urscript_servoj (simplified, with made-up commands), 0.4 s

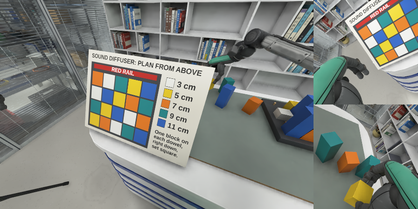R joints 113 39 -87 51 104 -62 -26, 753 -272 111, 0 0 -100, 82 57 0, 34, tips 15 23 124, 23 72 125, 6 72 125, -10 40 59, -21 39 54. L joints 152 103 -82 138 105 -96 27, 364 313 253, 0 -1 -100, -98 20 0, 62, tips 15 -8 124, 24 -86 125, 6 -86 125, -10 -40 66, -21 -39 60. Torso joints 97. Base. Head 0 22. Camera 243 0 391, 75 0 -66, 0 -100 0
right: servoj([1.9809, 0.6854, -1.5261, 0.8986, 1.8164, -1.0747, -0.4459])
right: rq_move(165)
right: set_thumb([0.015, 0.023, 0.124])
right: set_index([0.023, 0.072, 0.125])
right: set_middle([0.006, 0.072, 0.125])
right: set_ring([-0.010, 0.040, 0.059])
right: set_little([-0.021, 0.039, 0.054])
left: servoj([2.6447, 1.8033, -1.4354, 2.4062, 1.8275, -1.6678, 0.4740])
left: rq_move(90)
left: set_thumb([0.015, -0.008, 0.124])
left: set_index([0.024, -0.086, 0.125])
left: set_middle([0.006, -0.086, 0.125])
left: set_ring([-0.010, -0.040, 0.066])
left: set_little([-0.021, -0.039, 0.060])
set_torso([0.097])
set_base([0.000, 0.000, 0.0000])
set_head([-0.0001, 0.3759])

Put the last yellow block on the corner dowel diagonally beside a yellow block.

right: servoj([2.1172, 0.8061, -1.5826, 0.9446, 1.7525, -1.1388, -0.2452])
right: rq_move(202)
right: set_thumb([0.015, 0.033, 0.122])
right: set_index([0.023, 0.066, 0.124])
right: set_middle([0.006, 0.066, 0.123])
right: set_ring([-0.010, 0.041, 0.056])
right: set_little([-0.021, 0.040, 0.052])
left: servoj([2.6433, 1.8033, -1.4368, 2.4069, 1.8260, -1.6663, 0.4742])
left: set_index([0.023, -0.086, 0.125])
left: set_little([-0.021, -0.039, 0.059])
set_base([0.000, 0.000, 0.0001])
